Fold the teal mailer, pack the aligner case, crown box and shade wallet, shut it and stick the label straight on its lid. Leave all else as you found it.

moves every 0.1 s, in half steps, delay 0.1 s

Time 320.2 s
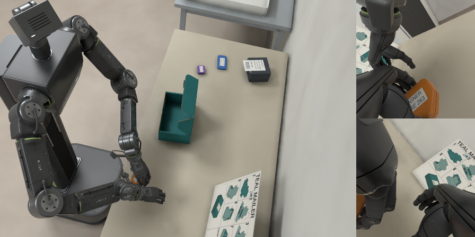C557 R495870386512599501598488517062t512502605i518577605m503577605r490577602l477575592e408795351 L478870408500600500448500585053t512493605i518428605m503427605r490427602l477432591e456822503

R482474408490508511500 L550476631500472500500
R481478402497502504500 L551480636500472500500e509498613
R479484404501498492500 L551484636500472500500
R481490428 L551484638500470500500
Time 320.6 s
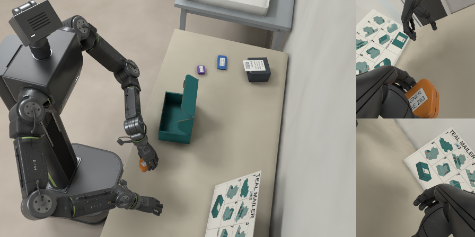C557 R492867372508600495599493512062t512502605i518577605m503577605r490577602l477575592e404789347 L486867428500600500436500577053t512493605i518428605m503427605r490427602l477432591e458823520

R488494462501498492500 L551484638500470500500
L551486640500466500500
R498498500 L555486638500464500500
L557490637500460500500e486476589
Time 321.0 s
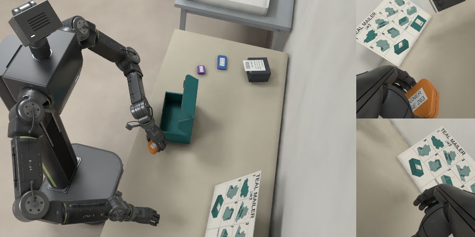C557 R490865362512599497598488513062t512502605i518577605m503577605r490577602l477575592e400786345 L495864449500600499424501565053t512493605i518428605m503427605r490427602l477432591e457822538

L560492635500458500500
L562498631500456500500
L565506630500456500500t501480498m501506500
L567516626502458500500
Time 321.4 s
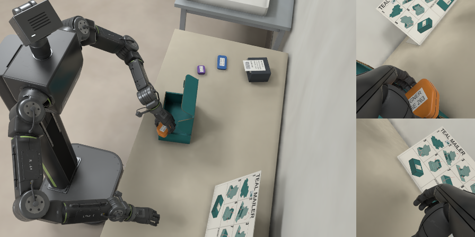C557 R490866362512599497598488513062t512502605i518577605m503577605r490577602l477575592e400786345 L504863471500600498411501545053t512493605i518428605m503427605r490427602l477432591e454818552

L569526624502460500500
L568536622502466498500
L566544622502470498500e491482533
L562550621502474498500
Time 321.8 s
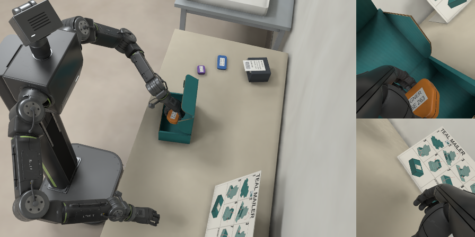C557 R490866362512599497598488513062t512502605i518577605m503577605r490577602l477575592e400786345 L516867491499600499403500524053t512493605i518428605m504428605r490427602l477432591e451815560

L555552614502478500500
L538540583500484500500
L519522546
hold
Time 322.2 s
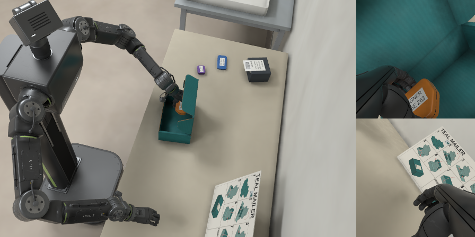C557 R490866362512599497598488513062t512502605i518577605m503577605r490577602l477575592e400786345 L525875509499600500401499512053t512493605i518428605m504428605r490427602l477432591e450813564

L499502506
hold
hold
Lt502480498i499512499
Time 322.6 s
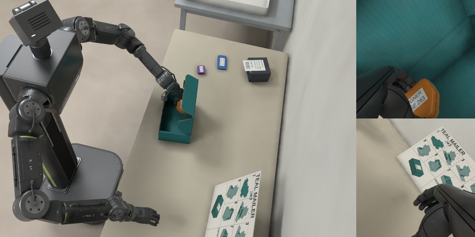C557 R490866362512599497598488513062t512502605i518577605m503577605r490577602l477575592e400786345 L526876511500600499401500510053t512493605i518428605m504428605r490427602l477432591e449813564

hold
L498498500
hold
hold
L498522500
